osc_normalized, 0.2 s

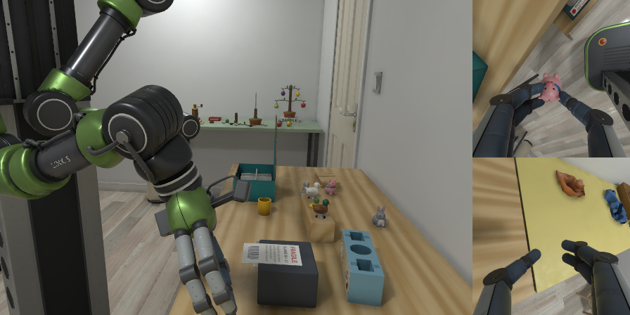R 630 -52 162, 64 -15 -75, 43 -75 51, 32, tips 0 -25 146, 12 24 146, -12 24 147. L 79 324 43, -1 32 -95, -24 -92 -31, 18, tips 0 17 145, 12 -19 147, -12 -17 146. Base. Camera 871 -294 423, -66 71 -24, 73 68 1

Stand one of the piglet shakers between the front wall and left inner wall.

[0.000, 0.000, 0.000, 0.000, 0.000, 0.000, 0.50, 0.000, 0.000, 0.000, 0.000, 0.000, 0.000, 0.000, 0.000, 0.000, -0.045, 0.188, 0.091, 0.013, 0.117, -0.468, 0.95, 0.000, 0.000, 0.000, 0.000, 0.000, 0.000, 0.000, 0.000, 0.000, 0.000, 0.000, 0.000]
